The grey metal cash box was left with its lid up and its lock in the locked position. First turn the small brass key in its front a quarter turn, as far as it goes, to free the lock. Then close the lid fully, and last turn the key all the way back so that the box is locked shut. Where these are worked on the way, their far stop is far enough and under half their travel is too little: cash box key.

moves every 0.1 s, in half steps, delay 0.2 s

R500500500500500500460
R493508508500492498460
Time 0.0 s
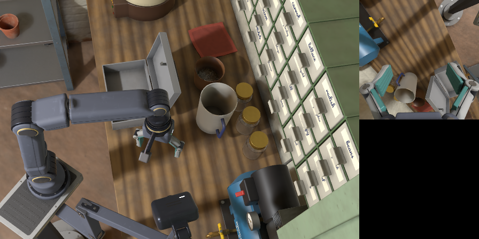C565 R509785359506599489405509531096e431737357

R483518521500480494460
R470530538499468490500
R457544553499454486500
R450552563499446482460
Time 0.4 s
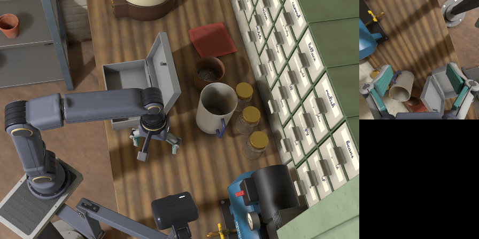C565 R506788362510599489403512521096e428736356

R446554568497444478460
R444554568493446478460
R444556568491450479460
R444556568489454479464
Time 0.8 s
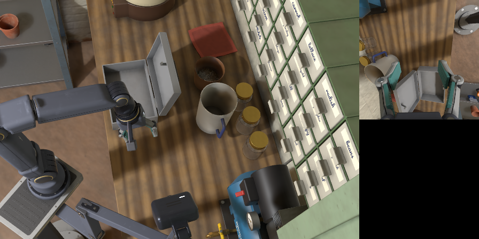C565 R494800376528596494406527480066e411737352

R444556568486456477500
R444556568484460477500
R444554568482466477500e485504511
R446554568480470477500e498498528
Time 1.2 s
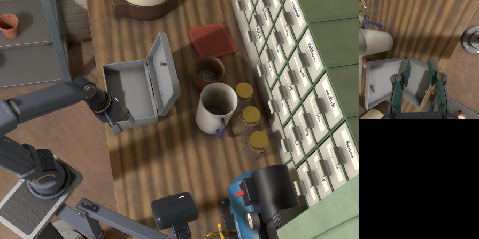C565 R482813391547588498425538446030e400740347

R446556568479474479500
R452550561481478481500e553484543
R463538546485480485500e576482535
R471532540487480489500e609482537
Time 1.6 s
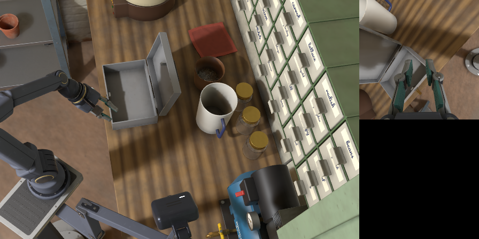C565 R469825406563578496447539425025e400740353

R472530538487480489500e654492552
R469532544487478487500e674514581
R465534548487474485500e645540611
R463540548483470483500
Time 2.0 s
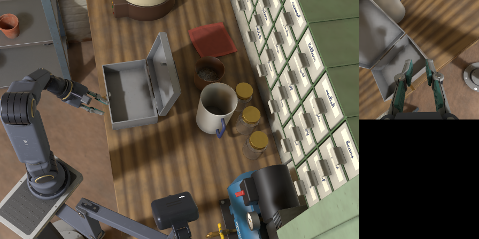C565 R462832414571570499464535414025e425737363

R457546555481468479500
R448554563478466473500
R446564564476468471500
R452570559476472471500
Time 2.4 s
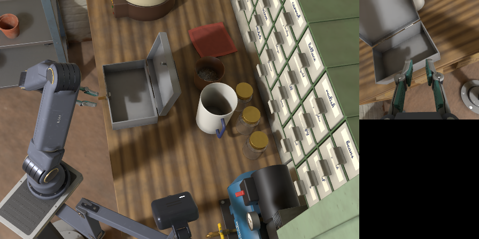C565 R452842426581559508491526404025e447748391

R469578546476476471500e434596602
R486584529478480473500e421580575
R497568516485486481500e439564548
R502546506491492489500
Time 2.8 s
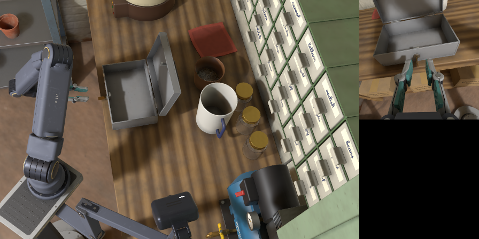C565 R444856437589543515512510401025e436771421

R504524500496496496500
R502508500498498500500
hold
hold
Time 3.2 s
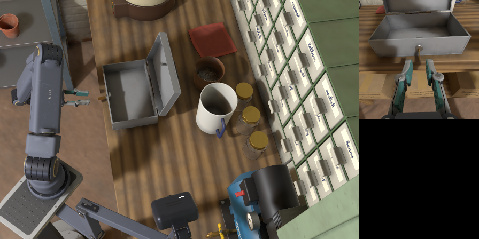C565 R444867439592534519520500402025e427782428

R516506503
R532512506
R543514507
R547516507
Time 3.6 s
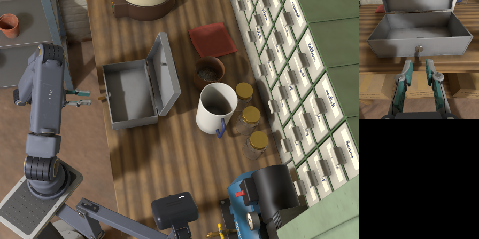C565 R446868440592534519520500402025e428782428

R543514507
R532512506500500500500
R518506503
hold
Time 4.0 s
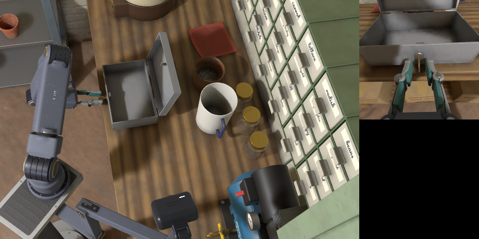C565 R456871442592534519520500402025e434784429

hold
R500500500500500500475
hold
hold
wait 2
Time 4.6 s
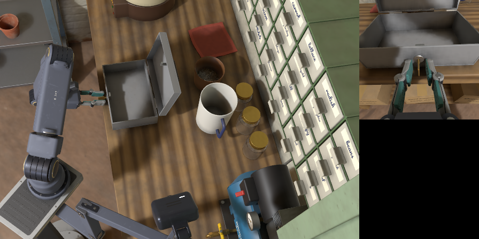C565 R457872442592534519520500402025e435784428

hold
hold
hold
hold
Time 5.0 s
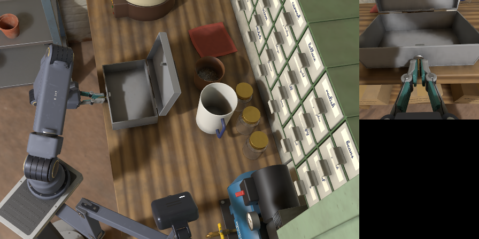C565 R457872442592534519520500402003e435784429

hold
hold
hold
R500500500512500503500
R500500500524500504500
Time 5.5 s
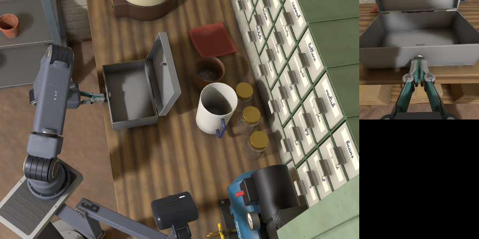C565 R457872442592534519520500402002e435784429

R500500500530500506500
R500500500535500508500
R500500500537502508500
R500500500537502508500e506510504
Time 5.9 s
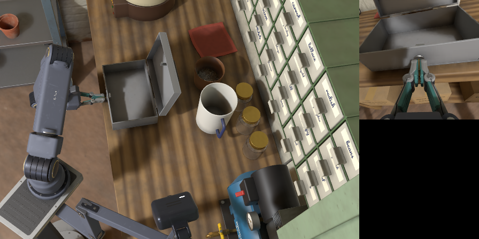C565 R457872442591534524520515403002e435784428

R500500500537500508500e508512503
R500500500534500506500e500512506
R500500500534500506500e486508505
R500500500537502508500e474506506
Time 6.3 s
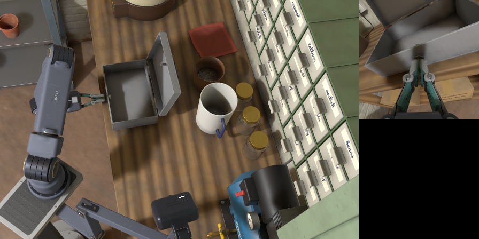C565 R457872442589531533518543411002e436786429

R500500500537502508500e478510507
R500500498534500506500e478514507
R500500498534500506500e470512508
R498500498535502508500e464512506
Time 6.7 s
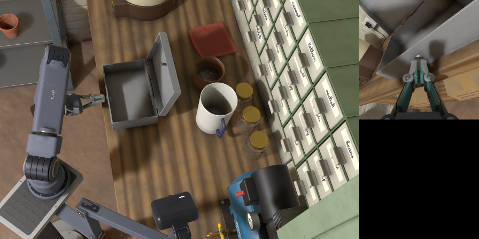C565 R457872442587526541515566426002e432788430

R498500500535502508500e462514506
R498500500536500506500e462518506
R498502500536500506500e460520507
R498500500535502508500e460520505
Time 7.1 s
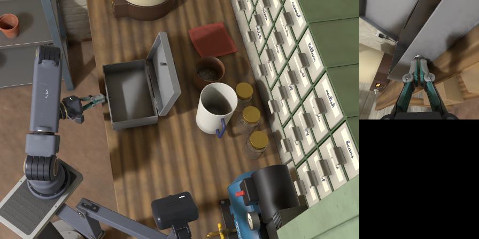C565 R457872442586519547511584446002e425790432

R498500500535502508500e462520504
R498502500537500508500e462524502
R500502498537500508500e460524503
R500502498535500508500e460522501
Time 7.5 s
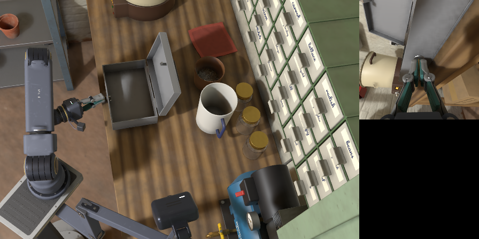C565 R457872441585510551506596471002e416795433

R500502498530500506500e462520498
R500500498524500504510e466516496
R500500498512500503507e480508497
hold
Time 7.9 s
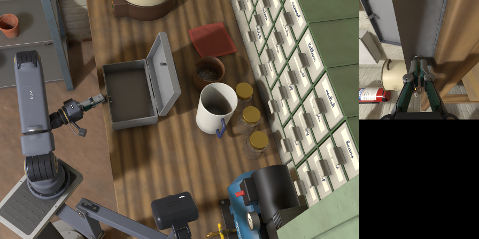C565 R457872441585501553501600498002e407800433

R500500500
hold
hold
hold
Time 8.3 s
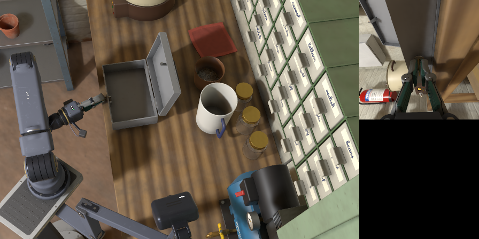C565 R457872441585499553500600503010e405801433

hold
R485500491
R469500482498500498500
R461498479496500498500
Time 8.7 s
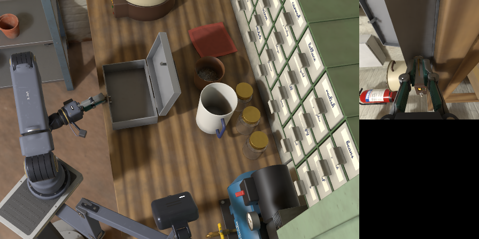C565 R457872441585499552499600503013e405801433

R463492478496502502500
R475462490495504510500
R490428501493506520529
R509410509494508528500
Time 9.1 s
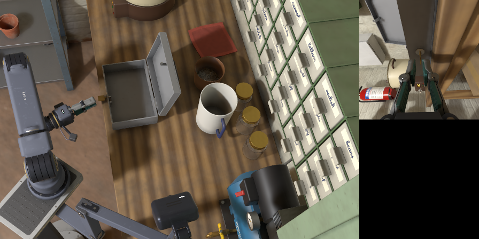C565 R449870436586502552498600500013e400800431

R525408518492508531500
R544420523492506533500
R560434524492506535500
R568442528492506535500
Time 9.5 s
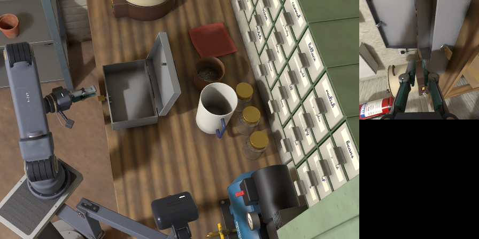C565 R452851439585524546476597494016e411768418

R572448529492504535500
R574450527490502535500
R576450527490502537500
R574450527492504537500
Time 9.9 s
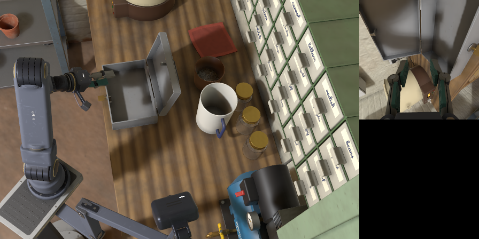C565 R468839446577550540450586489042e427745393

R574452527492502535500
R574454529492500535500
R576456531492502533500
R578462529492500533500
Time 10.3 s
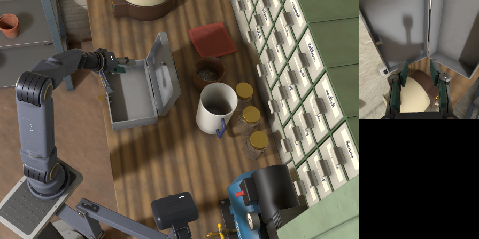C565 R484828452561572534428568485042e432740378

R578468527492500535500e577522517
R578470529494500532500
R576474525494498530500
R561482520496498524500
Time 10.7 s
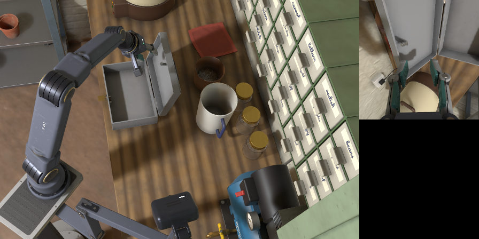C565 R502819459540587528413546483042e444743380

R545488515499500516500
R523492509501500508500
hold
R502500500
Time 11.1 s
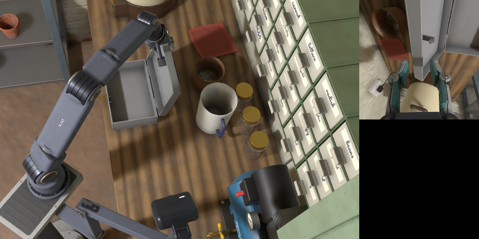C565 R514816463525594525406530481042e459751386

hold
R500502502
R504516506
R509534509
R507544512500500498500
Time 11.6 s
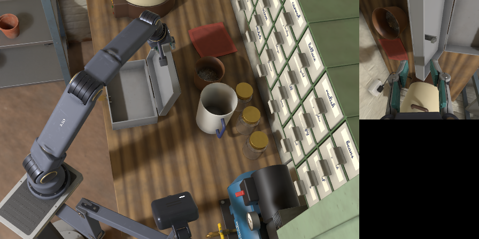C565 R514816463525594525406530481042e460752386

R499546510500500496500
R466524500501500492500
R433498488503500486500
R413490484503500482500
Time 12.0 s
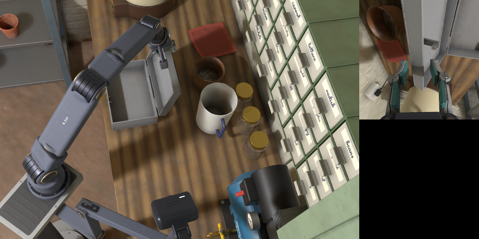C565 R515825466526593525407531481042e462754389

R409494480503500480500
R411504480503500478500
R413514482503500478500
R419530485503500480500
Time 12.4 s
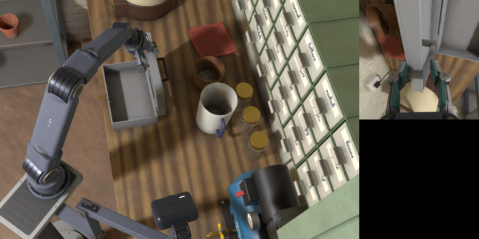C565 R498823462539588528412545482042e447745384

R425544487503500482500
R431554486505500482500
R439564488505500482500
R449570491503502482500
